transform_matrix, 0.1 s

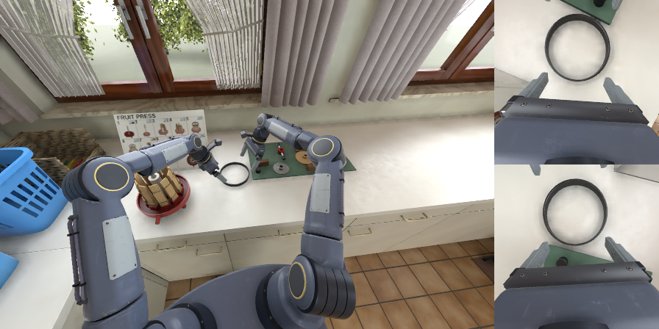R 619 -200 67, -7 42 -91, 99 16 0, 110. L 593 -52 66, 7 -42 -91, -99 -16 0, 110. Base. Head -17 46. Camera 52 -25 663, 66 -20 -72, -29 -96 0
right matrix: -0.145 0.987 -0.067 0.619 0.894 0.160 0.418 -0.200 0.423 0.001 -0.906 0.067; gripper: 0.110
left matrix: 0.147 -0.987 0.065 0.593 -0.895 -0.161 -0.416 -0.052 0.421 0.002 -0.907 0.066; gripper: 0.110
base: 0.000 0.000 0.000
head: -0.296 0.804

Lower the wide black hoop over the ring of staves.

right matrix: -0.145 0.987 -0.067 0.619 0.894 0.160 0.418 -0.200 0.423 0.001 -0.906 0.058
left matrix: 0.147 -0.987 0.065 0.594 -0.895 -0.161 -0.415 -0.051 0.420 0.002 -0.907 0.057
head: -0.299 0.804
